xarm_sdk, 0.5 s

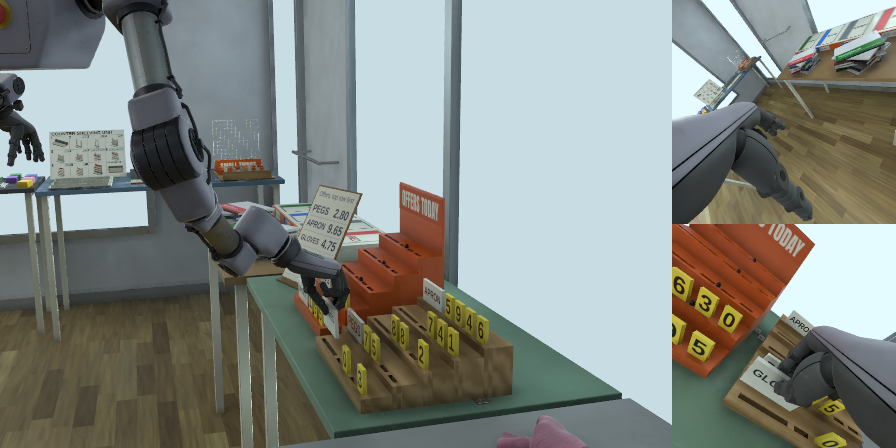R 221 -507 101, 9 -17 -98, 46 -86 20, 0, tips 14 39 124, 21 54 126, 5 55 125, -11 40 63, -27 38 56. L 592 424 346, 0 0 -100, -100 0 0, 96, tips 15 12 123, 26 -105 124, 5 -106 125, -16 -106 122, -40 -102 103. Base. Camera -1168 -868 547, 95 24 -19, 24 -97 -2
right.set_servo_cartesian([221.3, -506.7, 101.1, 168.6, 0.0, 28.3])
right.set_gripper_position(3)
right.move_thumb(14.3, 39.2, 123.7)
right.move_index(21.1, 54.4, 125.6)
right.move_middle(5.0, 54.6, 124.9)
right.move_ring(-11.4, 40.2, 62.6)
right.move_little(-27.2, 37.8, 56.2)
left.set_servo_cartesian([592.3, 424.5, 345.6, 180.0, 0.0, -90.0])
left.set_gripper_position(850)
left.move_thumb(15.0, 12.0, 123.1)
left.move_index(25.9, -105.4, 124.4)
left.move_middle(5.0, -106.2, 125.3)
left.move_ring(-16.1, -106.3, 121.7)
left.move_little(-39.7, -102.0, 103.2)
base.move(0.0, 0.0, 0.0)

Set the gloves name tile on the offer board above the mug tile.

right.set_servo_cartesian([328.1, -491.1, 157.8, 159.5, -1.4, 28.0])
right.set_gripper_position(0)
right.move_thumb(21.6, 78.8, 99.6)
right.move_index(19.0, 30.2, 113.6)
right.move_middle(5.0, 34.5, 113.0)
right.move_ring(-11.4, 40.8, 57.8)
right.move_little(-27.2, 38.9, 52.5)
left.set_servo_cartesian([592.7, 424.6, 345.9, 180.0, 0.0, -90.0])
base.move(0.2, 0.1, 0.0)
